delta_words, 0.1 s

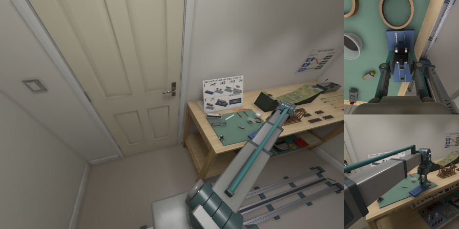R 713 699 552, -1 100 2, 46 2 -89, 26. Base. Camera 756, 0 70 72, 100 0 0

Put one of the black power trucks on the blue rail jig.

R left 2 down 11 away 1 tipaway 0 close 25 B500500500
